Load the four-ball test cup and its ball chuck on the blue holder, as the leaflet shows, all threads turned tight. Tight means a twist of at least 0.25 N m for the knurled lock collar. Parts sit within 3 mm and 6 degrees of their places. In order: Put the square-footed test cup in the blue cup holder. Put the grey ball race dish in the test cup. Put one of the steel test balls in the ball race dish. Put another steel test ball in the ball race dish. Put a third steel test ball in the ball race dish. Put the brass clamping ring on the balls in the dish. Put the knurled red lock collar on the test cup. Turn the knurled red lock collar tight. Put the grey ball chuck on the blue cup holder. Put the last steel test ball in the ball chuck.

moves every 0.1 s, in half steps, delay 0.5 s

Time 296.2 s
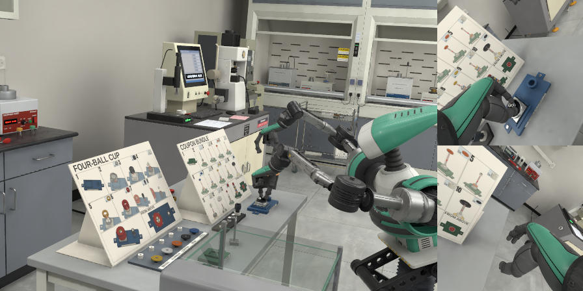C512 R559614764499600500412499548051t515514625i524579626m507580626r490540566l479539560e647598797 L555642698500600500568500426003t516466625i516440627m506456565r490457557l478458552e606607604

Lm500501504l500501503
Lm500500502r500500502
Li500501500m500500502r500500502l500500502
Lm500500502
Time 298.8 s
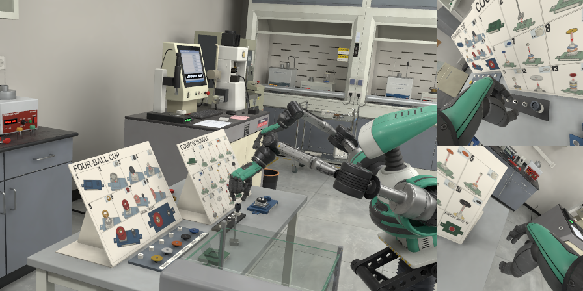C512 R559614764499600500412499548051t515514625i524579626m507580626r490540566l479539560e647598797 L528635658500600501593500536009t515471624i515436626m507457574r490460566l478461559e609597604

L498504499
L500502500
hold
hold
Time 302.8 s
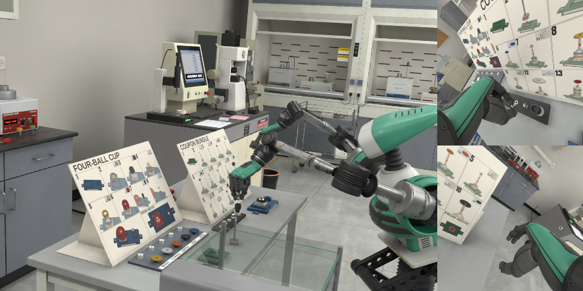C512 R559614764499600500412499548051t515514625i524579626m507580626r490540566l479539560e647598797 L530633662499600500593501538002t515467624i516444626m507456566r490459559l478459553e609596607

L552504564503522499500
L540510547501516498500
L527512532500510500500
L517512521500506500500
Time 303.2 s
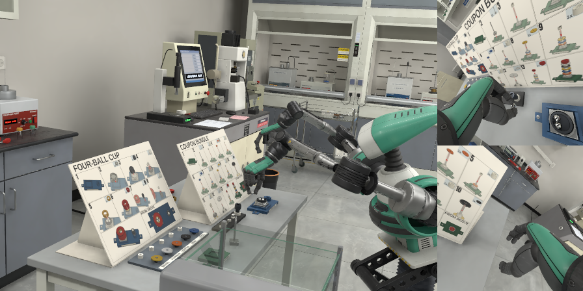C512 R559614764499600500412499548051t515514625i524579626m507580626r490540566l479539560e647598797 L543632678500600500598500520002t515467624i516444626m507455565r490458558l478459553e609594608

L510508511
L506504507
L503502504
hold
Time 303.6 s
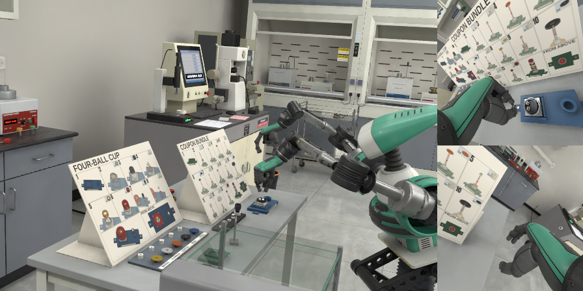C512 R559614764499600500412499548051t515514625i524579626m507580626r490540566l479539560e647598797 L553634690500600500600500506002t515467624i516444626m507455565r490458558l478459553e609593612

hold
hold
hold
hold
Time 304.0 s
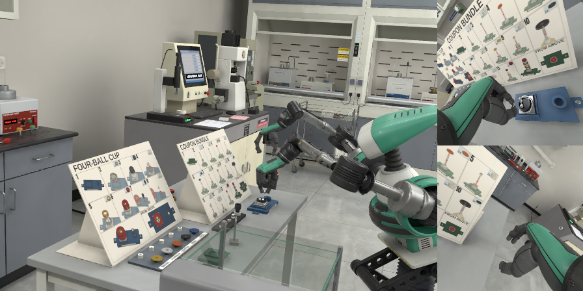C512 R559614764499600500412499548051t515514625i524579626m507580626r490540566l479539560e647598797 L554636693500600500600500505002t515467624i516444626m507455565r490458558l478459553e608594613

hold
L500504504500508500500
L499508511500516500500
L499512517500524500500
L498514519500528500500
L499514517500526500500
L499510513500520500500
L498506508500512500500
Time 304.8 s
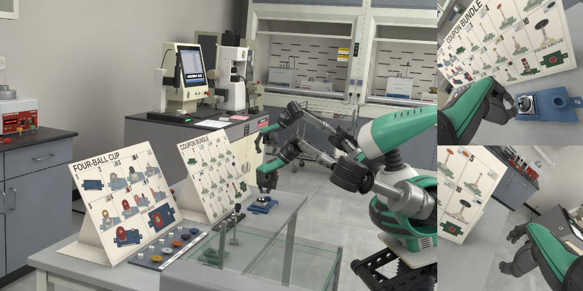C512 R559614764499600500412499548051t515514625i524579626m507580626r490540566l479539560e647598797 L554636693500600500600500503002t515467624i516444626m507455565r490458558l478459553e608594613

L500504504500508500500
L501508503e501498498
L500514500
L500512500
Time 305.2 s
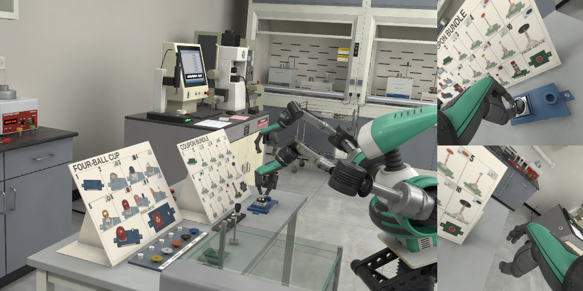C512 R559614764499600500412499548051t515514625i524579626m507580626r490540566l479539560e647598797 L554639697500600500599500485002t515467624i516444626m507455565r490458558l478459553e607598612

hold
L500502500
hold
hold
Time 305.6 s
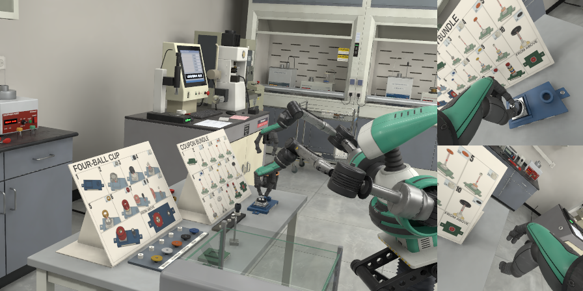C512 R559614764499600500412499548051t515514625i524579626m507580626r490540566l479539560e647598797 L554640698500600500598500478002t515467624i516444626m507455565r490458558l478459553e607598612

hold
Lt501496499i501503499
Lt500501500i500501500
Li500499500
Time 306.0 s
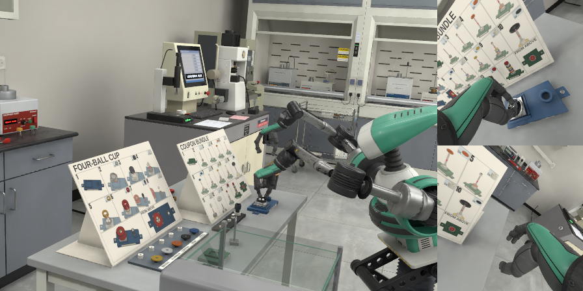C512 R559614764499600500412499548051t515514625i524579626m507580626r490540566l479539560e647598797 L554642698500600500598500478002t515467624i516444626m507455565r490458558l478459553e607599612

Lt500502500i500498500
Lt500502500i500498500
Lt500503500i499497500
Lt500503500i499493500m500500502r500500502l500501502
Lt500501500i499494499r500500504l501502503
Lm500502505r500501503l501502503
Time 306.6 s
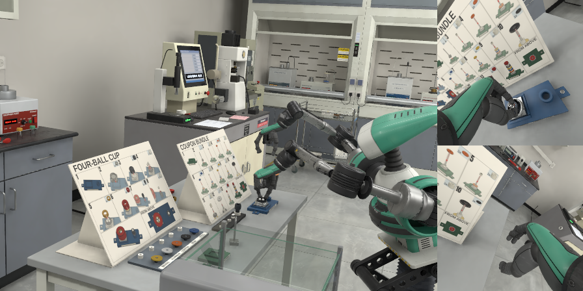C512 R559614764499600500412499548051t515514625i524579626m507580626r490540566l479539560e647598797 L554642698500600500598500478004t515468625i516443626m507455565r490458558l478459553e607599612

Li500499500m500501504r500500502l501502503
Lr500500502l500500502
Lm499500502r500500502l500500502
L501498498m499500502r500500502
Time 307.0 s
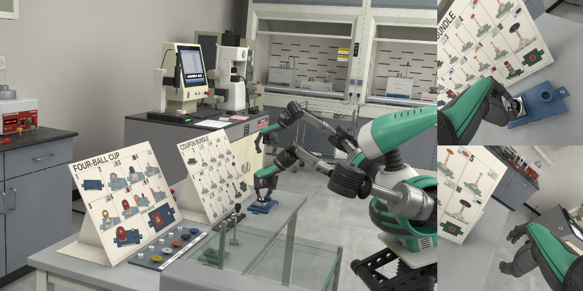C512 R559614764499600500412499548051t515514625i524579626m507580626r490540566l479539560e647598797 L554642698500600500598500478009t515471625i515439626m507455565r490458558l478459553e607599612

Lm500500502r500500502l500500502
L500494500m500500502r500500502
L502488501m500500502
L501480498m500500502r500501501
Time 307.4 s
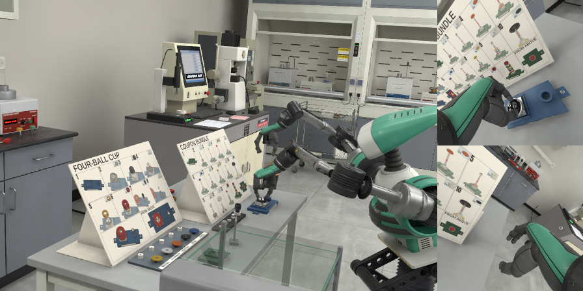C512 R559614764499600500412499548051t515514625i524579626m507580626r490540566l479539560e647598797 L554642698500600500598500478010t515471624i515435626m507457570r490459563l479461557e607599612

L500474491r500501501
L500474482
L500480476
L499486478
L500490482
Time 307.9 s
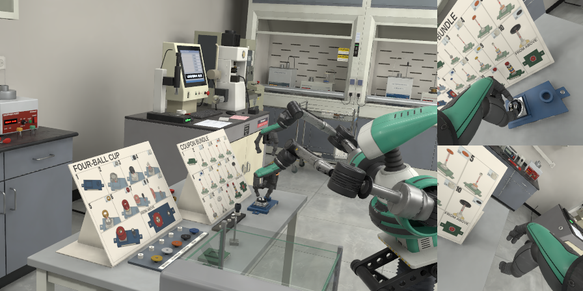C512 R559614764499600500412499548051t515514625i524579626m507580626r490540566l479539560e647598797 L554641698500600500598500478010t515471624i515435626m506457573r490459565l478461559e607599612

L501494487502500501500
L502496492
L500498496
hold
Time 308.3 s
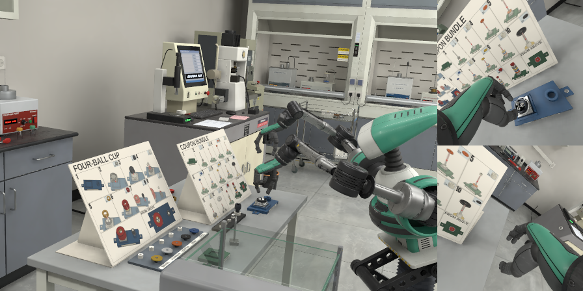C512 R559614764499600500412499548051t515514625i524579626m507580626r490540566l479539560e647598797 L554636694500600500598500478010t515471624i515435626m506457574r490460566l478461559e608597609

hold
L501498498
hold
hold
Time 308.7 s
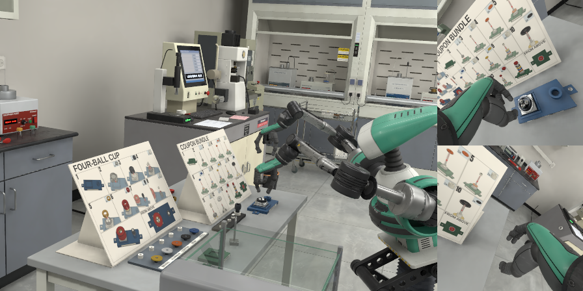C512 R559614764499600500412499548051t515514625i524579626m507580626r490540566l479539560e647598797 L554635692500600501598501478010t515471624i515435626m506457574r490460566l478461559e608597606

L500500500
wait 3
L502502505500510500500t500494500i500506500
L502506510498524499500
L502510514498536499500t500495500i500507500e498510495
L500510518500542500500t500499499i500503499
L500510518500546500500t501494498i501507498m500500499r500500499l500499499
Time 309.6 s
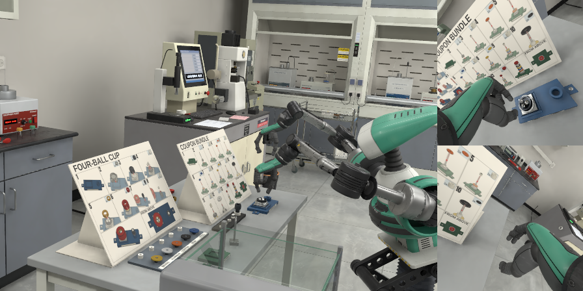C512 R559614764499600500412499548051t515514625i524579626m507580626r490540566l479539560e647598797 L553635692500600501598500478010t515471624i515435626m506457574r490460566l478461559e608597606

L501514516500546500500t500498500i500501500m500500501r500500501l500499500
L501510516500540500500t500499500i500502500m500500501r500499500
L501508512500530500500t500496499i501505498m500500498r500499498l501500499
L501510507500516500500t500500501i500499500m500499500r499500500l501500501
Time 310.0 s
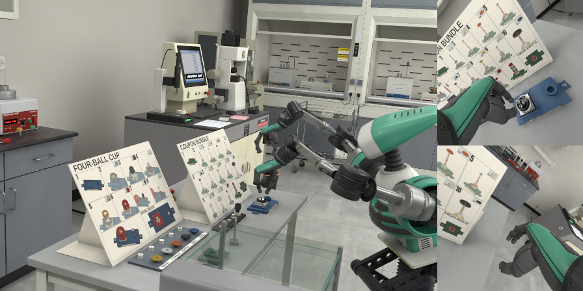C512 R559614764499600500412499548051t515514625i524579626m507580626r490540566l479539560e647598797 L554636693500600500593500464002t515466625i516441626m506457574r490460566l478461559e608599605

L501512503r500501501
L502512501m500500501
L501510498500500500500
L501506498
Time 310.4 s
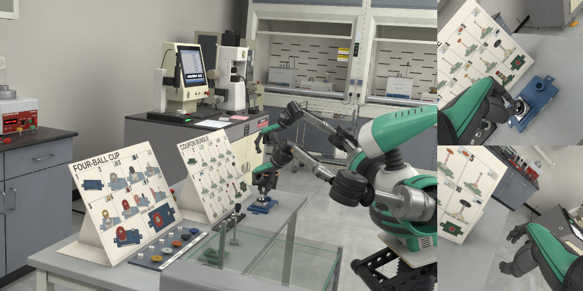C512 R559614764499600500412499548051t515514625i524579626m507580626r490540566l479539560e647598797 L554639697500600500578500437000t515463624i516445625m506457574r490460566l478461559e607604605

L501504498500502500500
L498502499500506500500
L498502499502512501500
L499502497502516501500
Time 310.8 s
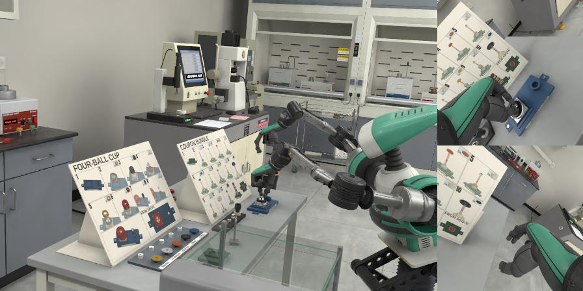C512 R559614764499600500412499548051t515514625i524579626m507580626r490540566l479539560e647598797 L554641698500600500573499431000t515463625i516444625m506456574r490460566l479461560e607606605

L500502496500518500500
L497502496498518499500t500500499
L497500496500516500500
L499500497500510500500
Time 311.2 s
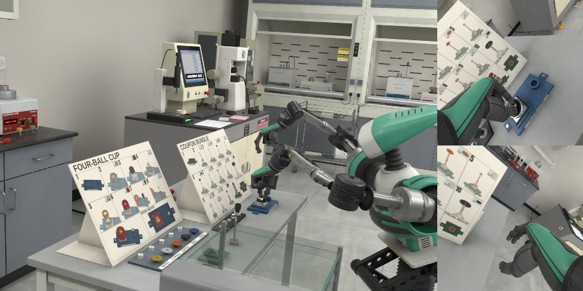C512 R559614764499600500412499548051t515514625i524579626m507580626r490540566l479539560e647598797 L554642698500600499571499430000t515463625i516444625m506456574r490460566l479461560e606607605

Lt499499500
L502500501
L503500504
L505500504t499499500
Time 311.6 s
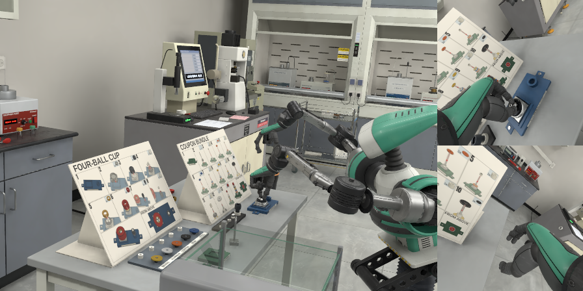C512 R559614764499600500412499548051t515514625i524579626m507580626r490540566l479539560e647598797 L554642697500600500562500422000t515463625i516444625m506456574r490460566l479461560e606609604

L505498503
L504496502
L502492501t501500500
L500488500e502486501
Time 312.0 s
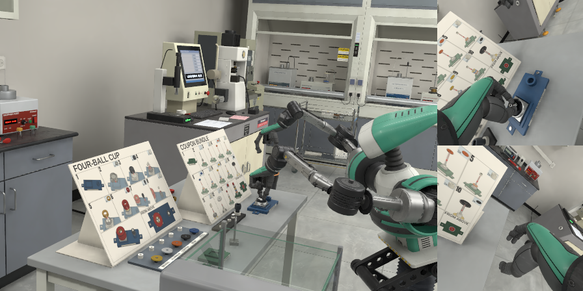C512 R559614764499600500412499548051t515514625i524579626m507580626r490540566l479539560e647598797 L553642697500600500559500419000t515463624i516443626m506456574r490460566l479461560e606610604

L499484497e502484501
L494482493e501490498
L492478489
L488480483
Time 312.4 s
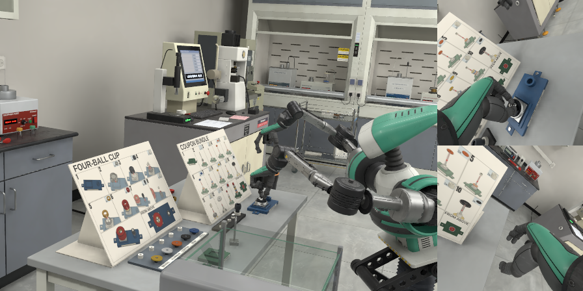C512 R559614764499600500412499548051t515514625i524579626m507580626r490540566l479539560e647598797 L554642698500600500559500419000t514463624i516444625m506456574r490460566l479461560e606609604

L484480482
L488488483
L492492489
L494496493
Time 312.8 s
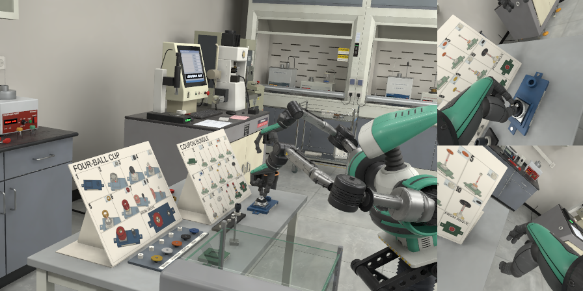C512 R559614764499600500412499548051t515514625i524579626m507580626r490540566l479539560e647598797 L554639697500600500559500419000t515463624i516444625m506456574r490460566l479461560e606607604

L497496496
L499498497
hold
hold
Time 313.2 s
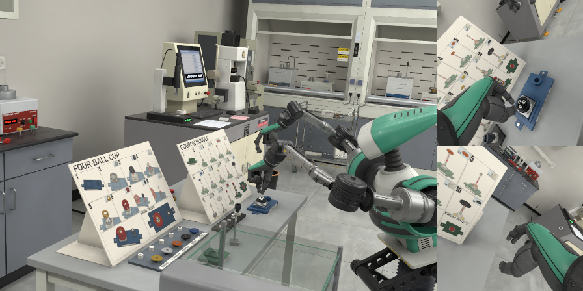C512 R559614764499600500412499548051t515514625i524579626m507580626r490540566l479539560e647598797 L551636694500600500559500419000t515463624i516444625m506456574r490460566l479461560e607606603

L500498500
hold
hold
hold
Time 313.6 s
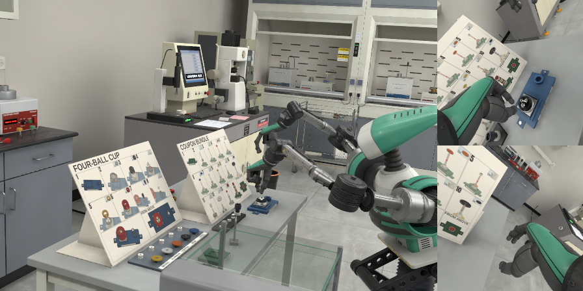C512 R559614764499600500412499548051t515514625i524579626m507580626r490540566l479539560e647598797 L550635693500600500559500419000t515463624i516444625m506456574r490460566l479461560e607606603

L502502501500486500500
L504506502500470500500
L506508505500456500500
L508510506500450500500
L508508506500446500500e505470513
L506510505500444500500e504470520
L506508505502452501500e501478522
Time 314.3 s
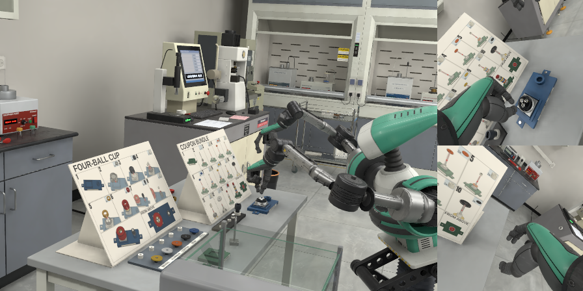C512 R559614764499600500412499548051t515514625i524579626m507580626r490540566l479539560e647598797 L550636693500600500564500423000t515463624i516444625m506456574r490460566l479461560e607606603

L505510504500462500500e500490520
L501508503500478500500e500492513
L502508501
L503512499
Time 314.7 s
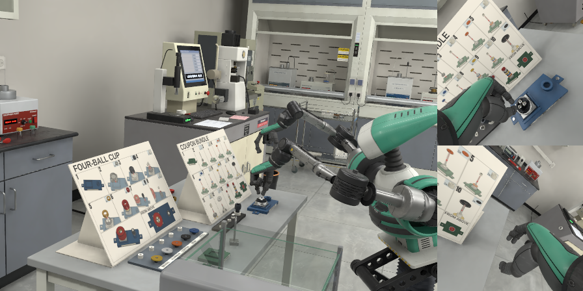C512 R559614764499600500412499548051t515514625i524579626m507580626r490540566l479539560e647598797 L551638694500600500587499451000t515463624i516444625m506456574r490460566l479461560e607602604

L500510500
L500508500
L502506501500498500500
L502502501500486500500
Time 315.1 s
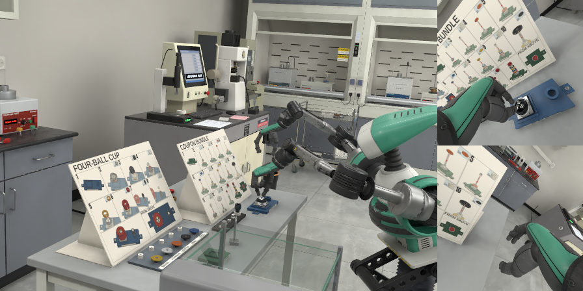C512 R559614764499600500412499548051t515514625i524579626m507580626r490540566l479539560e647598797 L552640695500600500596500472000t515463624i516444625m506456574r490460566l479461560e608598608

L503500499500474500500
L503500499500468500500
L503500499500466500500
L504498502500466500500
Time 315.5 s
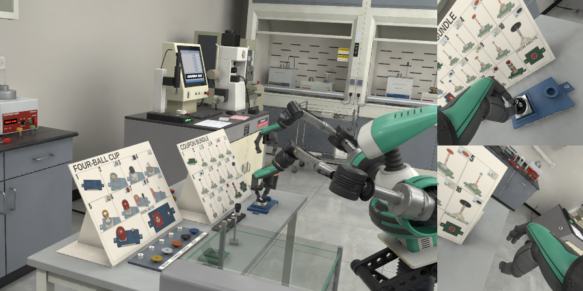C512 R559614764499600500412499548051t515514625i524579626m507580626r490540566l479539560e647598797 L552642695500600500596500472000t515463624i516444625m506456574r490460566l479461560e607599608

L504498502500466500500
L504500502500466500500e503486532
L503500499499468502500
L502498501497480501500
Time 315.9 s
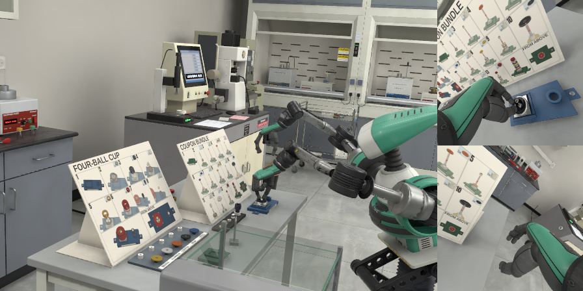C512 R559614764499600500412499548051t515514625i524579626m507580626r490540566l479539560e647598797 L552642694500600500599500490000t515463624i516444625m506456574r490460566l479461560e607598611

L502500501498492499500
L500496500
L501492498
L503488499
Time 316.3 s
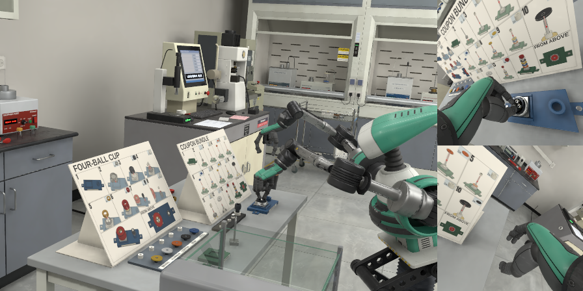C512 R559614764499600500412499548051t515514625i524579626m507580626r490540566l479539560e647598797 L553642695500600501599500514000t515463624i516444625m506456574r490460566l479461560e607596616

L503484499
L504478495
L508474493
L509478491
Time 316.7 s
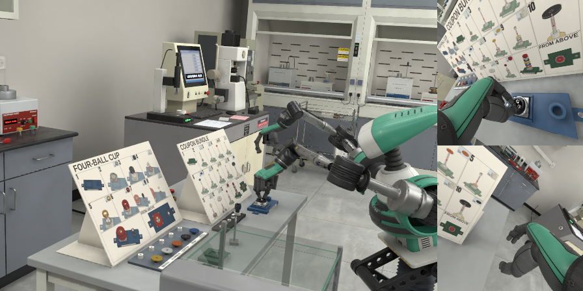C512 R559614764499600500412499548051t515514625i524579626m507580626r490540566l479539560e647598797 L553642695500600500598500521000t515463624i516444625m506456574r490460566l479461560e608595619

L508484493
L506490496
L505494498
L503496499
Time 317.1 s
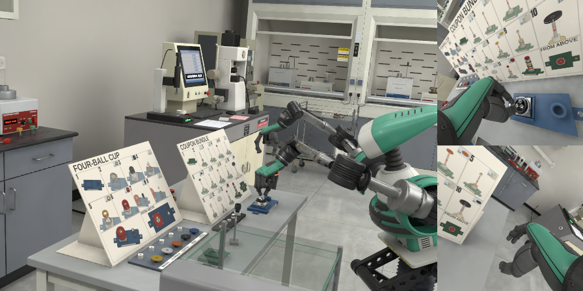C512 R559614764499600500412499548051t515514625i524579626m507580626r490540566l479539560e647598797 L554638694500600500598500520000t515463624i516444625m506456574r490460566l479461560e608594619

hold
hold
hold
hold
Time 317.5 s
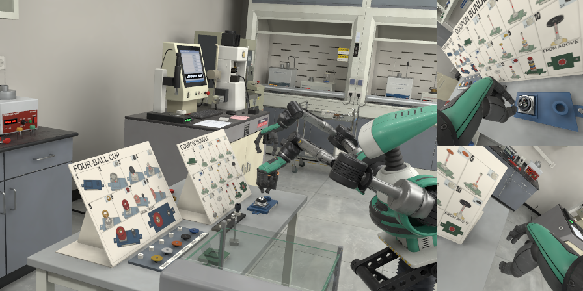C512 R559614764499600500412499548051t515514625i524579626m507580626r490540566l479539560e647598797 L555635693500600500598500520000t515463624i516444625m506456574r490460566l479461560e609593617

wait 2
L499486478
L500476453
L498474424502504501500e513490425
L497480403500508500500e520494406
L495484392500508500500e525502399
L496486390500508500500e530506404
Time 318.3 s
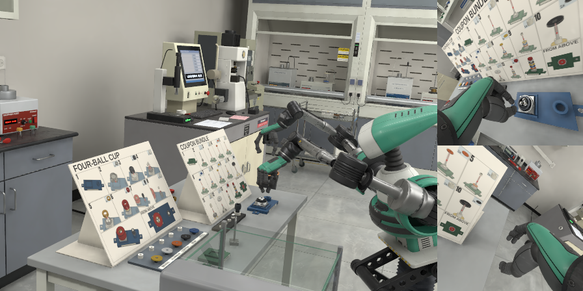C512 R559614764499600500412499548051t515514625i524579626m507580626r490540566l479539560e647598797 L555635693500600500598500520000t515463624i516444625m506456574r490460566l479461560e609593617

L495488389500508500500
L496484390500508500500
L498490391499508497500
L496488395498508499500
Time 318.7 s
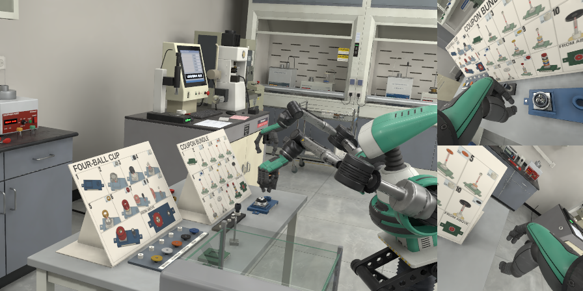C512 R559614764499600500412499548051t515514625i524579626m507580626r490540566l479539560e647598797 L555631679500600500598500518000t515463624i516444625m506456574r490460566l479461560e611591604

L495492407498508499500e546512440
L497492426500506500500
L499494451
L500494471
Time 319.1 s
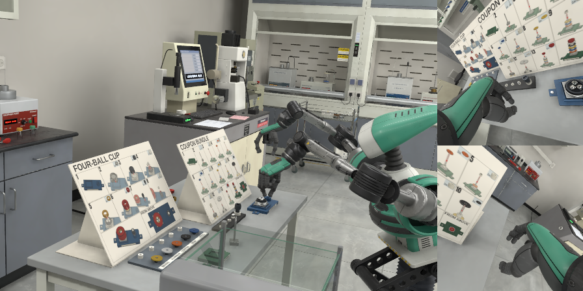C512 R559614764499600500412499548051t515514625i524579626m507580626r490540566l479539560e647598797 L554628656499600501599501512000t515463624i516444625m506456574r490460566l479461560e618594584

hold
L500498496
hold
hold
